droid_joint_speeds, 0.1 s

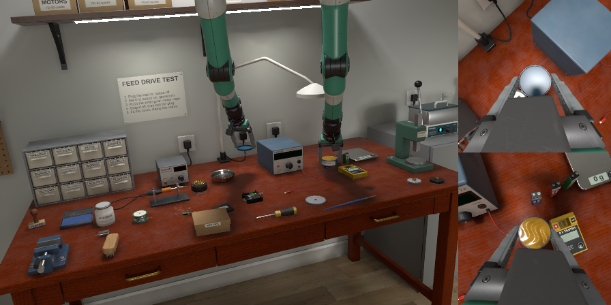R joints 22 -7 48 7 -13 -10, 227 -285 70, 44 -15 -88, -33 -95 0, 65. L joints -19 12 48 12 -34 -23, 366 45 140, 39 -26 -88, -55 -84 0, 69. Torso joints 622. Base. Camera -1205 377 601, 94 -16 -29, -19 -98 -8

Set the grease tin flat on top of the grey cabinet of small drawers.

[0.00, -0.04, 0.10, -0.04, -0.06, 0.04, 0.24, 0.00, -0.03, 0.09, -0.02, -0.06, 0.02, 0.17, -0.007, 0.000, 0.000, 0.00]
